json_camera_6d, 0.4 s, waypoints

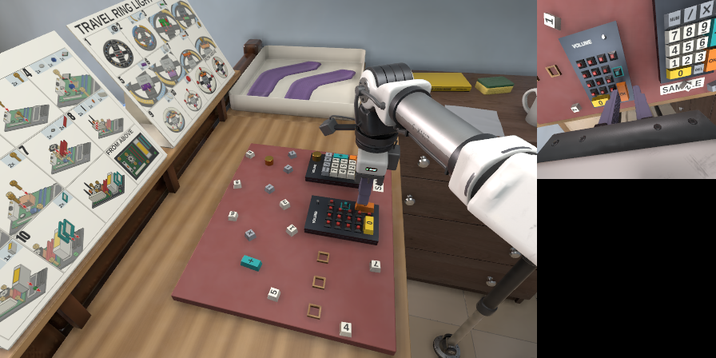R 190 28 621, 6 75 66, 27 -65 71, 24. Camera 1387, -6 -74 -67
{"arm": {"position": [0.190, 0.028, 0.621], "rotation": [-0.960, -0.141, 0.241, 0.274, -0.649, 0.710], "gripper": 0.024}}

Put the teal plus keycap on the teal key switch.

{"arm": {"position": [0.060, 0.080, 0.574], "rotation": [-0.936, -0.188, 0.297, 0.346, -0.637, 0.689], "gripper": 0.024}}
